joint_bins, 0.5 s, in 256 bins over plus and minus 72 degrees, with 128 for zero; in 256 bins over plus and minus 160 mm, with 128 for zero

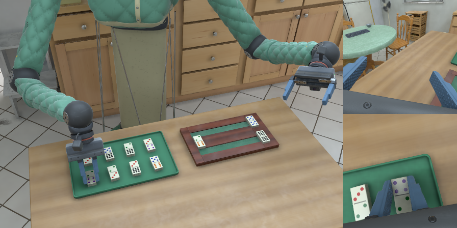R joints 31 19 -42 101 -157 81 23, 811 -22 885, 48 18 -86, 37 -93 1, 27. L joints -11 34 39 114 -90 61 -61, 622 628 1101, 87 -44 -24, -50 -82 -29, 110. Torso joints 810. Camera 1547 276 1809, -76 -5 -65, -7 100 1

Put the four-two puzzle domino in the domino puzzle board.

132 130 124 131 131 130 133 44 128 128 128 128 128 128 128 255 128
